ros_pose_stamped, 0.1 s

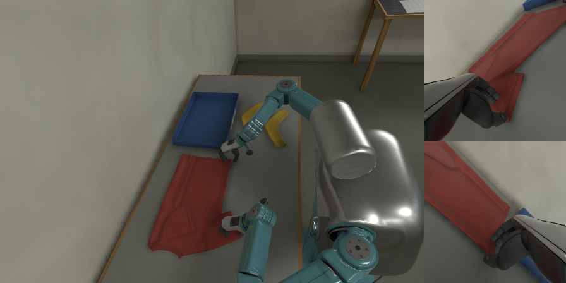R 542 -214 25, 0 0 -100, 100 1 0, 29, tips 15 25 124, 21 69 125, 4 69 125. L 460 142 24, 0 0 -100, -100 -1 0, 31, tips 15 -24 124, 21 -70 125, 4 -70 125. Base. Camera 338 530 962, 25 -65 -72, -97 -23 -12
right_pose: {position: {x: 0.5421, y: -0.2137, z: 0.0250}, orientation: {x: -0.704, y: -0.710, z: -0.001, w: 0.001}}
right_gripper: {position: 0.0294}
right_thumb: {thumb_x: 0.0153, thumb_y: 0.0246, thumb_z: 0.1240}
right_index: {index_x: 0.0209, index_y: 0.0692, index_z: 0.1252}
right_middle: {middle_x: 0.0044, middle_y: 0.0689, middle_z: 0.1252}
left_pose: {position: {x: 0.4602, y: 0.1420, z: 0.0243}, orientation: {x: 0.710, y: -0.704, z: 0.000, w: 0.001}}
left_gripper: {position: 0.0310}
left_thumb: {thumb_x: 0.0146, thumb_y: -0.0242, thumb_z: 0.1242}
left_index: {index_x: 0.0209, index_y: -0.0703, index_z: 0.1254}
left_middle: {middle_x: 0.0042, middle_y: -0.0700, middle_z: 0.1254}
base: {forward: 0.0000, left: 0.0000, turn_left: 0.000}

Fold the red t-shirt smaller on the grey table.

right_pose: {position: {x: 0.5425, y: -0.2129, z: 0.0177}, orientation: {x: -0.704, y: -0.710, z: -0.001, w: 0.001}}
right_thumb: {thumb_x: 0.0154, thumb_y: 0.0250, thumb_z: 0.1242}
right_index: {index_x: 0.0209, index_y: 0.0694, index_z: 0.1253}
right_middle: {middle_x: 0.0044, middle_y: 0.0687, middle_z: 0.1248}
left_pose: {position: {x: 0.4602, y: 0.1420, z: 0.0181}, orientation: {x: 0.710, y: -0.704, z: 0.001, w: 0.000}}
left_thumb: {thumb_x: 0.0147, thumb_y: -0.0239, thumb_z: 0.1243}
left_middle: {middle_x: 0.0042, middle_y: -0.0697, middle_z: 0.1257}
